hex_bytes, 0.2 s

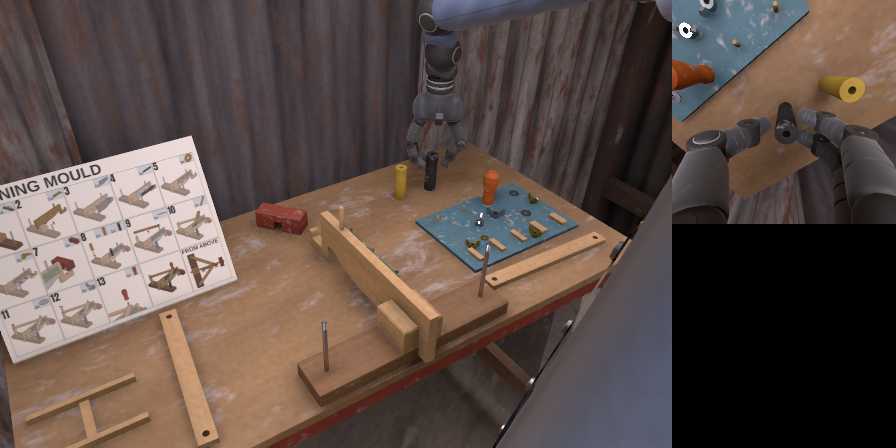R 216 689 1202, 0 100 0, -98 0 18, 33, tips 0 -29 176, 15 27 177, -15 27 177. Base. Camera 1593, -2 59 81, 100 3 0

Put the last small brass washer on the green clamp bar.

800800800800800800C158008008008008008008007F880D800800800
